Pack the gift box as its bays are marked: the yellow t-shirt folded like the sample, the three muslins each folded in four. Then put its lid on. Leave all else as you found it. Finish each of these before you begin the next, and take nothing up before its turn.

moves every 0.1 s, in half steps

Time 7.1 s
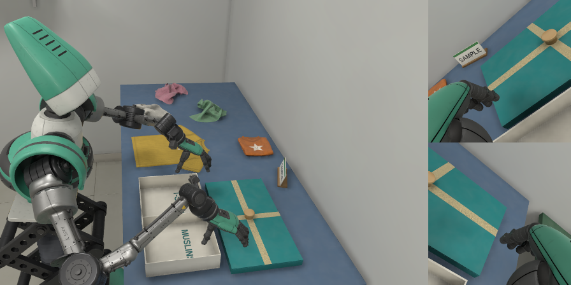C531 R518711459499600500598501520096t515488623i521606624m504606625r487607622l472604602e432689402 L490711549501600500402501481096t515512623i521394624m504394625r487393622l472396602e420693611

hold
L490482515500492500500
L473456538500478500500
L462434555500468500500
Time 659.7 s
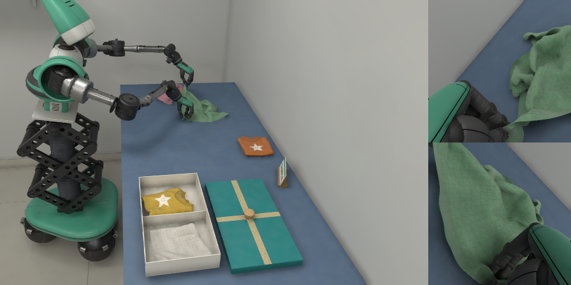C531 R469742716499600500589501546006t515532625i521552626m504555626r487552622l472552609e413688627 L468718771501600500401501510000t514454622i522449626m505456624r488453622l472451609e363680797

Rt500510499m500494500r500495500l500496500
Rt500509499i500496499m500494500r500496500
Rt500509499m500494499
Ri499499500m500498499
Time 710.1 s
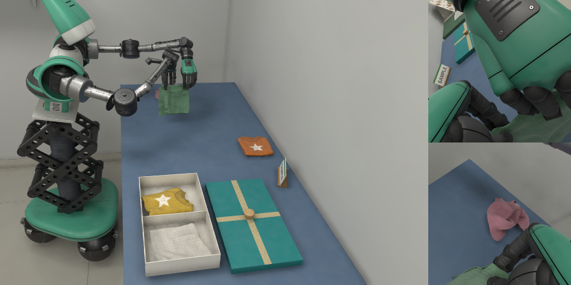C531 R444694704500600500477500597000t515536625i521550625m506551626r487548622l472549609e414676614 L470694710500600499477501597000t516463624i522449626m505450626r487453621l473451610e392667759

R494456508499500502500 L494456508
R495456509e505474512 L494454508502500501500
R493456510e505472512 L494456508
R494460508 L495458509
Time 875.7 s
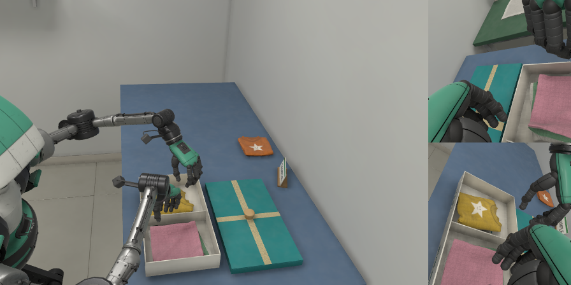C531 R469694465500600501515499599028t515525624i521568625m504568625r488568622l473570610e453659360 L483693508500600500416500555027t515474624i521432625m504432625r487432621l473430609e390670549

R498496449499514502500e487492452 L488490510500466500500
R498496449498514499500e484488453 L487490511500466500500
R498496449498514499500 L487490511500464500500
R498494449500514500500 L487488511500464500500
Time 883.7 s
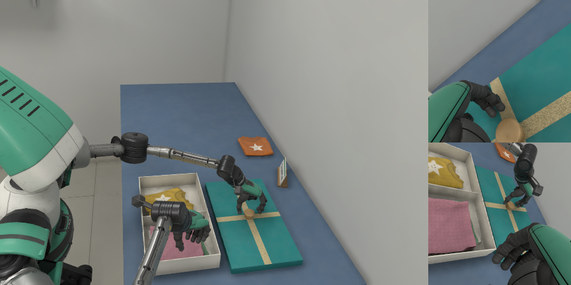C531 R490692437500600500545500589028t515525624i521568625m504568625r488568622l473570610e460658333 L545730518500600500403500477060t515491624i524416626m506416625r490460566l478461560e438680532

L500510500
L500512500
L500512500
L500512500499500497500
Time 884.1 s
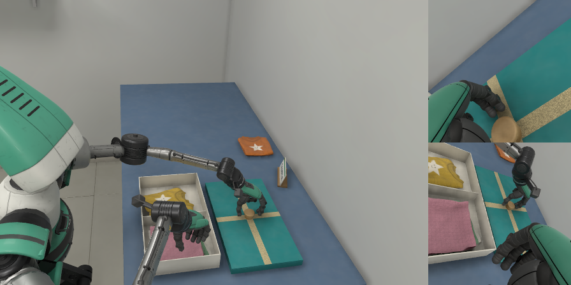C531 R490692437500600500545500589028t515525624i521568625m504568625r488568622l473570610e460658333 L545733518500600500403500477060t515491624i524416626m506416625r490460566l478461560e438681531

hold
L500502500500500500500
L500498500
hold
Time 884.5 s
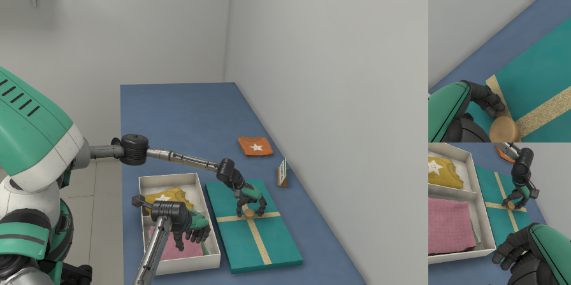C531 R490692436500600500545500589028t515525624i521568625m504568625r488568622l473570610e460658333 L545734518501600500403501477060t515491624i524416626m506416625r490460566l478461560e438681531

hold
hold
hold
L498498499
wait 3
Lt500495500i500505500m500505500
hold
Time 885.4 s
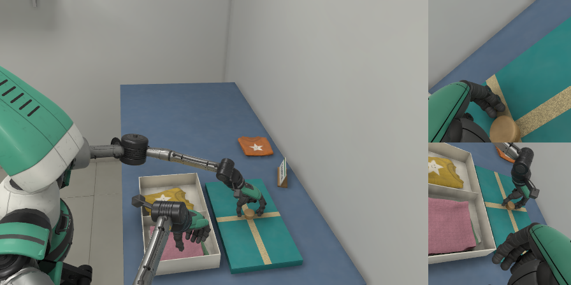C531 R490692437500600500545500589028t515525624i521568625m504568625r488568622l473570610e460658333 L545734518501600500403501477056t515489624i524418626m506418625r490460566l478461560e438681531

Lt500495500i500505500m500505500
Lt500496500i500505500m500505500
Lt500496500i500505500m500505500
Lt500496500i500505500m500505500
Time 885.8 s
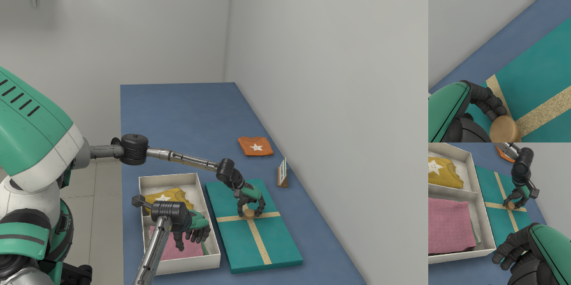C531 R490692437500600500545500589028t515525624i521568625m504568625r488568622l473570610e460658333 L545734518501600500403501477044t515484624i524424626m506424625r490460566l478461560e438681531

Lt500496500i500506500m500505500
Lt500496500i500505500m500505500
Lt500496500i500506500m500505500
Lt500496500i500506500m500505500
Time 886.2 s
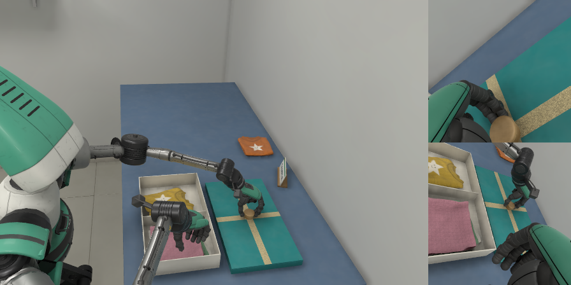C531 R490692437500600500545500589028t515525624i521568625m504568625r488568622l473570610e460658333 L545734518501600500403501477033t515479625i524431626m506430625r490460566l478461560e438681531

Lt500495500i500506500m500505500
Lt500501500i500506500m500505500
Lt500501500i500501500m500505500
Lm500505500
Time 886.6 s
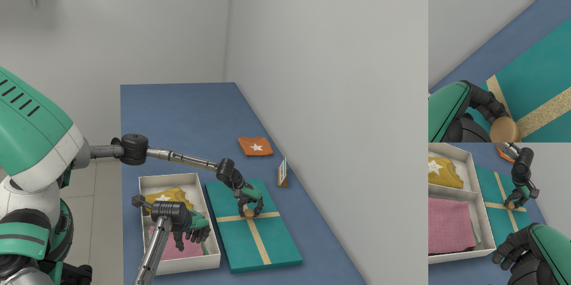C531 R490692437500600500545500589028t515525624i521568625m504568625r488568622l473570610e460658333 L545734518501600500403501477030t515480625i524434626m506436625r490460566l478461560e438681531

Lm500505500
Lt500497499i500503499m500501499
Lt501483497i499509498m500506497r500500498l501500498
Lt502470491i498515495m499512494r500500497l501500497
Lt503466489i497517494m499514493
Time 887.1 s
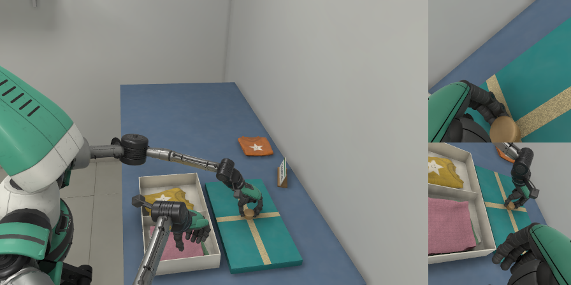C531 R490692437500600500545500589028t515525624i521568625m504568625r488568622l473570610e460658333 L545734518501600500403501477024t515477624i524436625m506439625r490460564l479461558e438681531

Lt503470491i497516495m499513494r500500497l501500497
Lt503471491i498517495m500513494r500500497
Lr500500497l501500497
Li498517494r500500497
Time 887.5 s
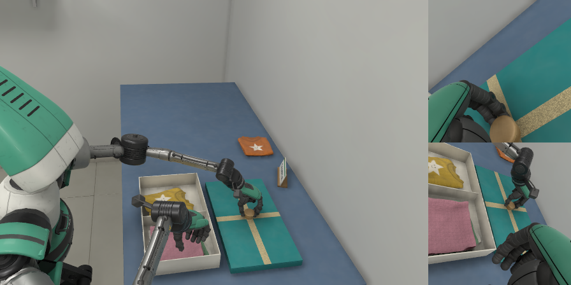C531 R490692437500600500545500589028t515525624i521568625m504568625r488568622l473570610e460658333 L545734518501600500403501477024t515476624i525436626m506439625r490460561l479461555e438681531

Lt503469490i496518494m499514494r500500497l500500498
Lt504465487i496520493m499516493l500500498
Lt504466488i496519493m499515493r500499497
Lt504471490i497517494m500513494l500499498
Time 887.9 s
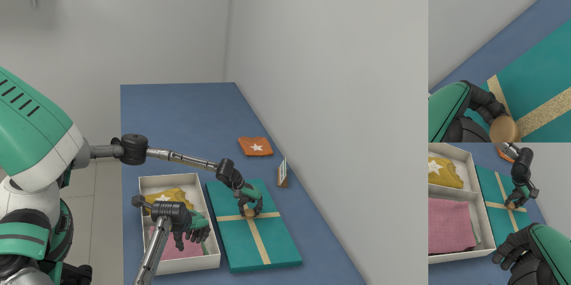C531 R490692436500600500545500589028t515525624i521568625m504568625r488568622l473570610e460658333 L545734518502600500403501477023t514476624i524436626m505440625r491460558l479461553e437681531

hold
L499500502t504469490i498518494r499499499
Lt503471490l500499499
Lt503471491r499498499
hold
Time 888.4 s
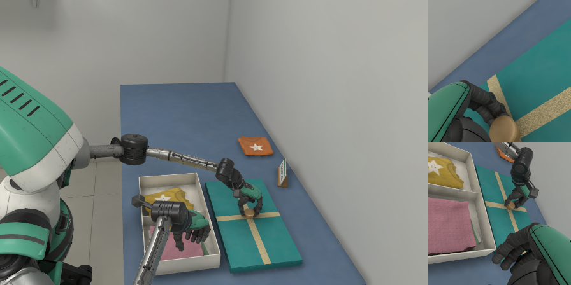C531 R490692437500600500545500589028t515525624i521568625m504568625r488568622l473570610e460658333 L545734518501600500403501477023t515476624i524436626m505440625r490458556l478459551e437681532

hold
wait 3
L500490500
L500480500
L500472500e501482503
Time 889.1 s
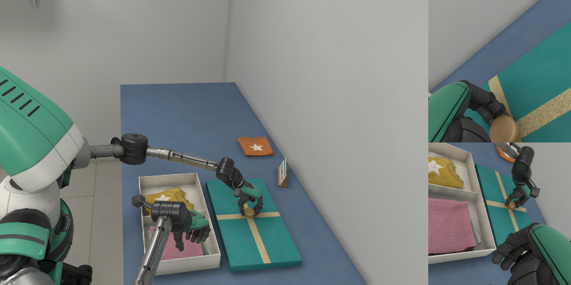C531 R490692437500600500545500589028t515525624i521568625m504568625r488568622l473570610e460658333 L545732518501600500403501477023t514476624i524436626m505440625r490458556l478459551e437681532

L498470499
L498468499t504470490i497519493r500499500l500499500
L498468499t505466488i496521492m500515493
L498466499t505462485i496523491m500517492
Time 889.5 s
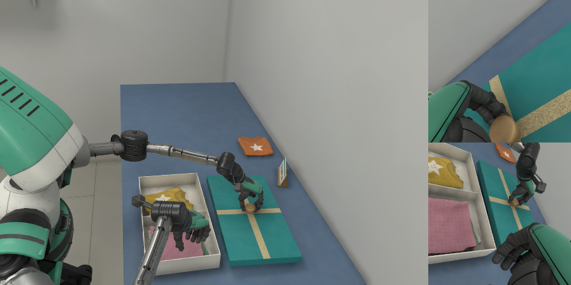C531 R490692437500600500545500589028t515525624i521568625m504568625r488568622l473570610e460658333 L545726518501600500403501477023t514476624i525436626m505440625r490457556l478458551e438678532

L498466499t506461484i496524490m500518491
L498466499
L497466501
L496468500
